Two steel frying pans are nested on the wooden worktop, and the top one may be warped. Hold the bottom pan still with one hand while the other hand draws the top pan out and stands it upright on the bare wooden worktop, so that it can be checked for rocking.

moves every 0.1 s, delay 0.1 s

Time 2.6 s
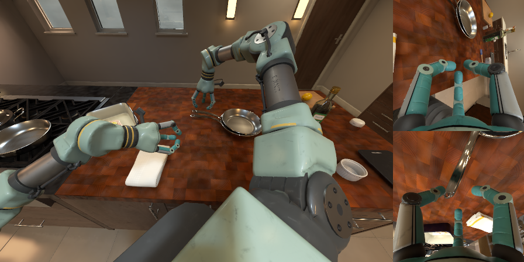C543 R507602413489599502486501401058t500463647i532519647m468519647e549521353 L482587334567553552541415533024t500523645i516490644m484490644e394576257

R499507503501496501500 L516509505506501492500
R499505500501497501500 L514507504505500494500
R500503498 L511505503504500496500
R500501497 L507503501503500497500
L504501500
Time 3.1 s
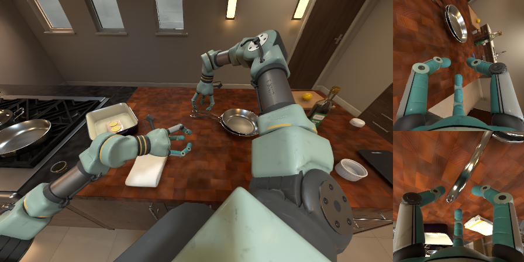C543 R506606416487599502493502400059t500463647i532519646m468519646e547525354 L489592338573540555532408524036t500526647i522487646m477487646e399588257

L501499499501500499500
hold
L500499498
hold
hold
hold
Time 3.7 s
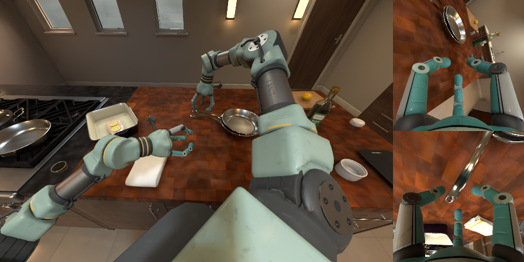C543 R506606415487599503493502400059t500463647i532519646m468519646e547525354 L490592338574537556530407523036t500526647i522487646m477487646e400590257

hold
R500497496 L501497496
R501496496
R501496496
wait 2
R500499498t500501500
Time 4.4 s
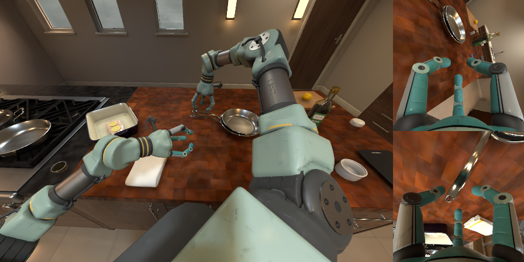C543 R506605415487599503493502400059t500463647i532519646m468519646e548525354 L490592338574537556530407523036t500526647i522487646m477487646e400590257

R500502498t500503499i496498499m504498499
R500505497t500511497i487492496m513492496
R500510497t500504499i496498499m504498499
R500514497t500511497i487493496m513493496
R500516498t500495502i505503502m495503502
